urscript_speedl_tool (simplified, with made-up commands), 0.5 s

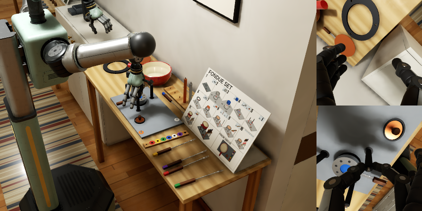R -112 1035 1503, -1 100 0, -51 0 -86, 10, tips 0 -16 144, 23 86 141, 0 12 145, -23 85 142. L -353 932 2077, 32 94 -9, -85 33 41, 88, tips 0 54 145, 23 -52 147, 0 -52 147, -23 -52 147. Base. Camera 1135, 0 59 81, 100 1 0

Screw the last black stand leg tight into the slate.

right: speedl(in_tool([-0.003, -0.001, 0.001, 0.01, 0.00, 2.14]), a=5)
right: rq_move(255)
right: set_thumb([0.000, 0.000, 0.000])
right: set_index([0.000, -0.009, 0.004])
right: set_middle([0.000, 0.001, 0.002])
right: set_ring([0.000, -0.007, 0.002])
left: speedl(in_tool([0.000, 0.000, 0.000, 0.00, 0.00, 0.00]), a=5)
left: rq_move(75)
left: set_thumb([0.000, 0.000, 0.000])
left: set_index([0.000, 0.000, 0.000])
left: set_middle([0.000, 0.000, 0.000])
left: set_ring([0.000, 0.000, 0.000])
set_base([0.000, 0.000, 0.000])
